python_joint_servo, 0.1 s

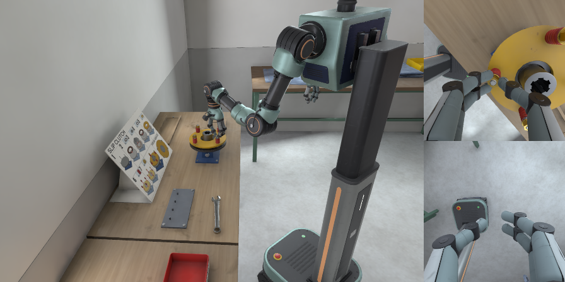R joints -8 28 121 29 -109 105, 362 -323 1040, 0 0 -100, 0 -100 0, 22, tips 0 -20 145, 12 19 146, -12 19 147. L joints 10 10 97 11 -110 -170, 451 292 1001, -7 -1 -100, 99 15 -7, 7, tips 0 14 145, 12 -10 147, -12 -11 147. Torso joints 931. Base. Camera -561 1053 1699, 70 -51 -50, -60 -80 -4
right.servo_j([-0.141, 0.482, 2.113, 0.511, -1.907, 1.825])
right.gripper.move(0.022)
right.move_thumb(0.000, -0.020, 0.145)
right.move_index(0.012, 0.019, 0.146)
right.move_middle(-0.012, 0.019, 0.147)
left.servo_j([0.171, 0.181, 1.690, 0.195, -1.925, -2.966])
left.gripper.move(0.007)
left.move_thumb(0.000, 0.014, 0.145)
left.move_index(0.012, -0.010, 0.147)
left.move_middle(-0.012, -0.011, 0.147)
torso.move(0.931)
base.move(0.000, 0.000, 0.000)

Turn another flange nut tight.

right.servo_j([-0.140, 0.480, 2.112, 0.510, -1.908, 1.824])
right.move_index(0.012, 0.018, 0.146)
left.servo_j([0.170, 0.185, 1.688, 0.202, -1.922, -2.913])
left.gripper.move(0.013)
left.move_thumb(0.000, 0.017, 0.145)
left.move_index(0.012, -0.014, 0.147)
left.move_middle(-0.012, -0.015, 0.147)
